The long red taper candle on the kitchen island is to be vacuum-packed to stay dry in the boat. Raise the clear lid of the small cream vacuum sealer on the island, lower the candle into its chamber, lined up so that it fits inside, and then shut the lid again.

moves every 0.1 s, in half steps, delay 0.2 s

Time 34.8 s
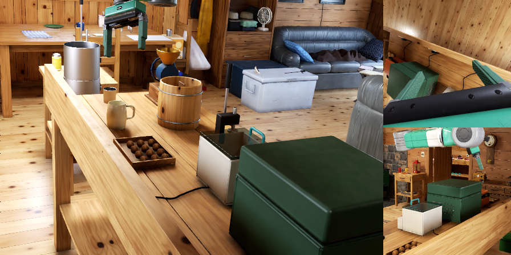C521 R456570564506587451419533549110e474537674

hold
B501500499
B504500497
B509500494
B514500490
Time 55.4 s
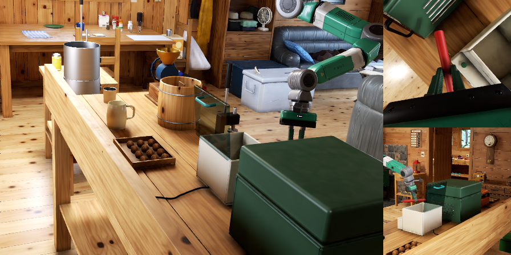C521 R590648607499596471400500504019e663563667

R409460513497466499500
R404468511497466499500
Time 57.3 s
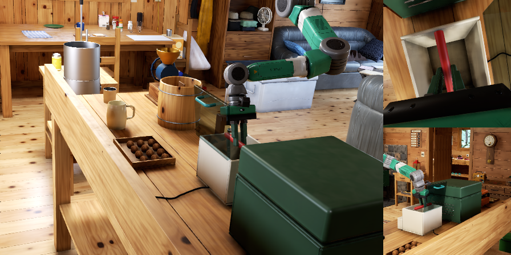C521 R548651611514595471410500457019e622576648

R500594500e478536515
R500588500e477532513
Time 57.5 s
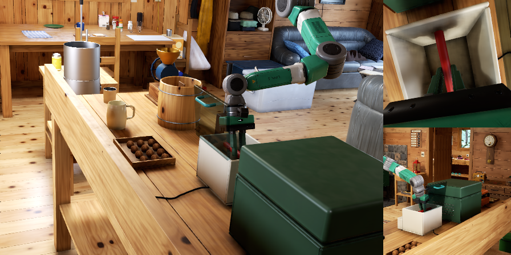C521 R548660611514595471410500457019e621580649

R500580500
R501564502
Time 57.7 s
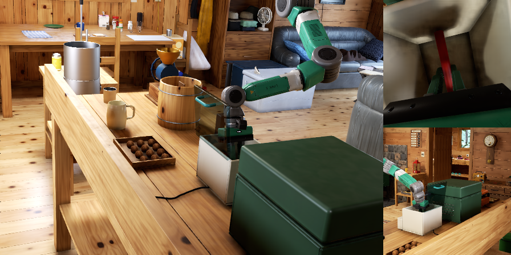C521 R548670611514595471410501457019e618584651

R500550500
R499532498
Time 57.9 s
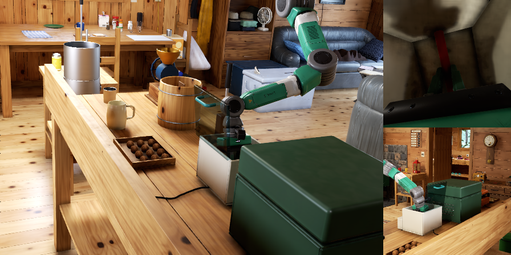C521 R548678611514595471410500457019e616587652

R500520500
R501512502
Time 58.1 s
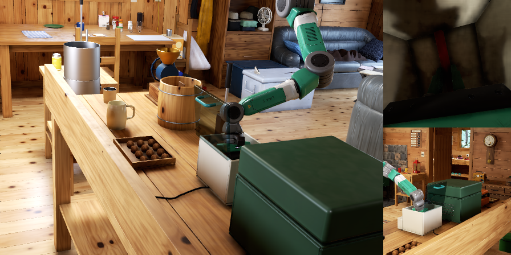C521 R548683611514595471410500457019e614589653

R500506500500500500517
hold
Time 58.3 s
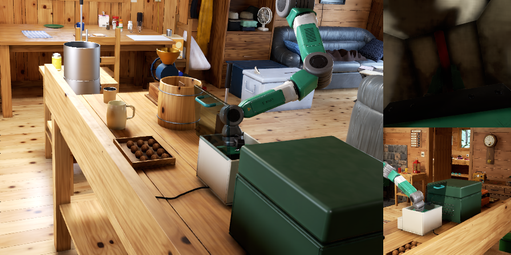C521 R548685611514595471409500457019e613591654

hold
hold
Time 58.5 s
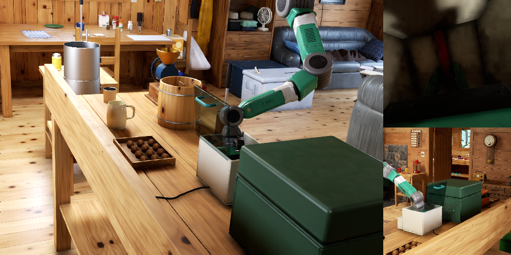C521 R548685611514595471409500457036e613591654

hold
R500500500
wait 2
R500486500
R500468500
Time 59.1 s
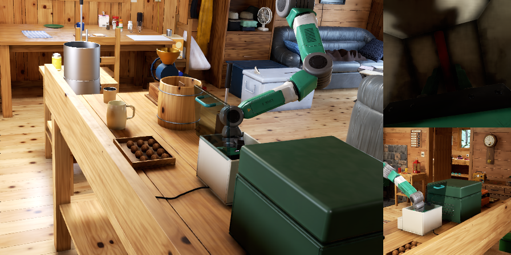C521 R548685611514595471409500457036e613591654

R500440500
R500418500
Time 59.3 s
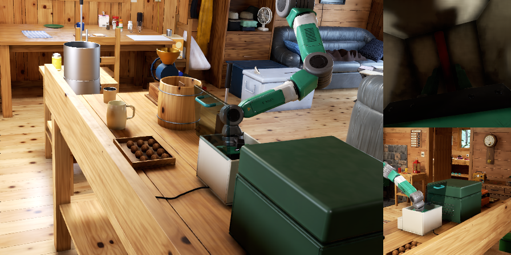C521 R548683611514595471409500458036e613591654

R499400498
R500392500
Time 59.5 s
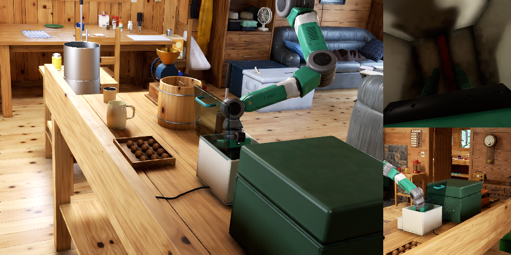C521 R548676611513595471409500458036e616588653

R497390503498500496500
R496390506499500494500e504444474
